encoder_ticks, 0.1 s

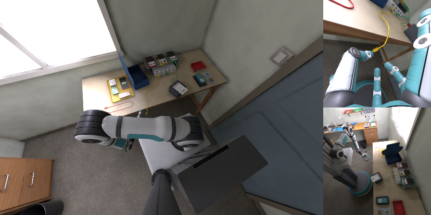R joints -66 67 116 -70 66 -71, 368 161 831, 64 -66 -39, -76 -60 -24, 40, tips 0 -28 146, 113 -36 129, 17 23 147, -16 23 147, -112 -36 130. Torso joints 766. Base. Camera -2 162 1692, 42 -21 -89, -44 -90 0
1300,2808,3372,1256,2799,1235,40,0,-28,146,113,-36,129,17,23,147,-16,23,147,-112,-36,130,766,0,0,2048

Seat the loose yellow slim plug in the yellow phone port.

1313,2833,3351,1248,2817,1239,40,0,-28,146,113,-36,129,16,22,147,-16,23,147,-113,-37,129,766,0,0,2048
